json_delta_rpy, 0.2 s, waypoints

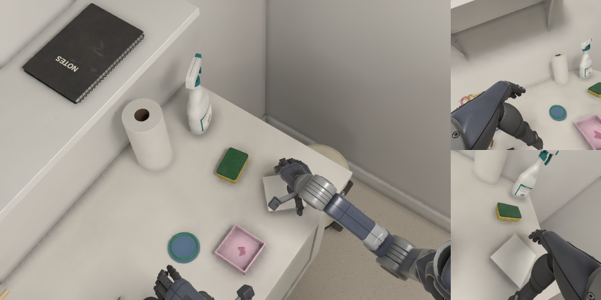R 535 -302 71, 1 0 -100, 84 -55 1, 96, tips 15 -24 116, 21 117 117, 4 118 118, -12 119 114, -28 116 94. L 548 101 259, 32 -35 -88, -95 -7 -32, 96, tips 15 12 123, 21 -106 124, 4 -106 125, -13 -107 122, -28 -104 102. Camera 211 310 1523, 33 -37 -87, -81 -59 -5

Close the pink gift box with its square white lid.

{"right": {"position": {"x": 14.9, "y": -6.7, "z": -5.8}, "rotation": {"roll": -0.5, "pitch": 0.1, "yaw": -8.2}, "thumb": {"thumb_x": 0.0, "thumb_y": -0.6, "thumb_z": 0.4}, "index": {"index_x": 0.0, "index_y": 0.1, "index_z": -0.2}, "middle": {"middle_x": 0.0, "middle_y": -0.3, "middle_z": 0.1}, "ring": {"ring_x": -0.1, "ring_y": 0.1, "ring_z": 0.0}, "little": {"little_x": 0.0, "little_y": -0.1, "little_z": 0.1}}, "left": {"position": {"x": -0.1, "y": 0.0, "z": 0.0}, "rotation": {"roll": 0.0, "pitch": -0.1, "yaw": 0.0}}}
